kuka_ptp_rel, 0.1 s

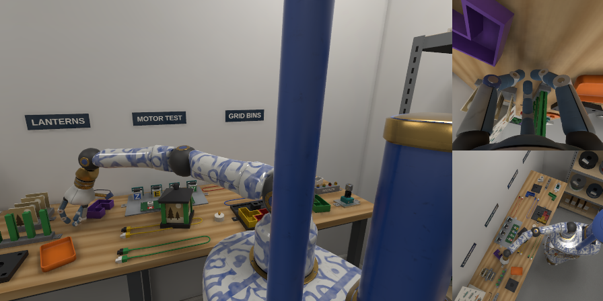R joints -9 87 83 42 -82 64 -91, 681 395 31, 24 32 -92, -78 62 0, 12, tips 0 -14 147, 12 7 146, -12 7 147. Torso joints 518. Base. Camera -225 383 478, 78 -58 -25, -60 -80 0

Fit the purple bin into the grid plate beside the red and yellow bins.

PTP_REL {A1 0.24, A2 -0.09, A3 -0.03, A4 0.36, A5 0.02, A6 0.00, A7 0.12}
GRIP(11.9)
